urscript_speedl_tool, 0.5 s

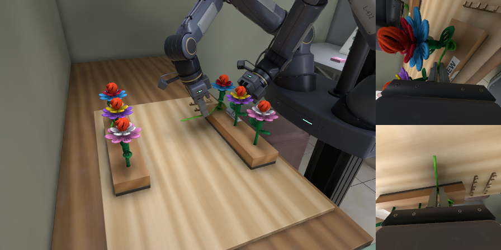R 61 361 666, 35 93 9, -25 0 97, 5. L 148 353 667, -65 66 -38, 45 74 51, 5. Base. Camera 432, 1 53 85, 100 -2 0

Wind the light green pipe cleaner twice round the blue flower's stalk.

speedl(in_tool([-0.043, -0.043, 0.016, -0.10, 0.00, -0.26]), a=5) # right
rq_move(254) # right
speedl(in_tool([0.001, -0.001, 0.004, 0.00, 0.03, 0.04]), a=5) # left
rq_move(255) # left
set_base([0.000, 0.000, 0.000])
